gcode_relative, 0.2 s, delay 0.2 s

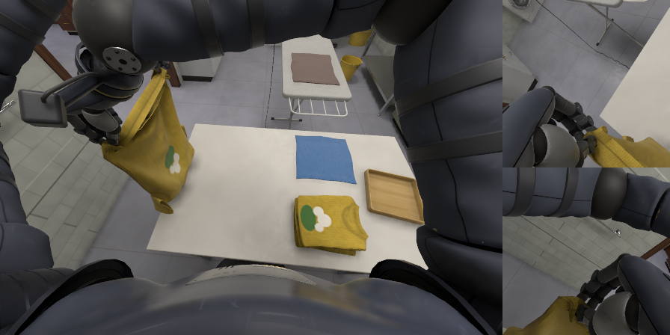R 340 273 386, 2 17 -98, 18 97 17, 0, tips 17 44 122, 21 59 126, 4 57 125, -13 52 122, -28 54 110. L 585 250 397, -12 19 -98, -89 41 19, 0, tips 17 -46 121, 23 -58 126, 4 -55 124, -13 -52 122, -28 -54 110. Base. Head 0 57. Camera 120 1 632, 54 0 -84, 0 -100 0

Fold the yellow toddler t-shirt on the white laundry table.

T1 G91 G1 X3.5 Y-19.2 Z-15.0
T2 G91 G1 X2.9 Y-20.5 Z-15.0 A0.0 B-0.2 C0.0 S0.0
